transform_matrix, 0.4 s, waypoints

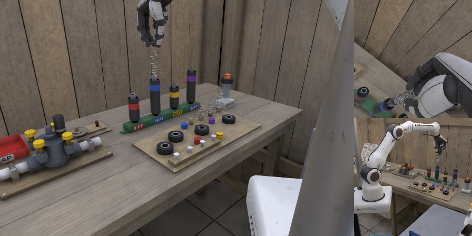R 649 487 1096, 4 -5 -100, 62 79 -2, 17, tips 22 47 177, 33 87 178, 9 84 178, -15 61 79, -32 59 72. Base. Camera -270 280 1218, 90 12 -41, 13 -99 1
matrix: -0.787 0.616 0.037 0.649 0.614 0.788 -0.049 0.487 -0.059 -0.016 -0.998 1.096; gripper: 0.017; thumb: 0.022 0.047 0.177; index: 0.033 0.087 0.178; middle: 0.009 0.084 0.178; ring: -0.015 0.061 0.079; little: -0.032 0.059 0.072
base: 0.000 0.000 0.000

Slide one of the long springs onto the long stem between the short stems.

matrix: -0.787 0.616 0.045 0.649 0.614 0.788 -0.051 0.487 -0.067 -0.013 -0.998 1.041; gripper: 0.002; thumb: 0.023 0.054 0.174; index: 0.032 0.082 0.176; middle: 0.009 0.083 0.177; little: -0.031 0.059 0.072
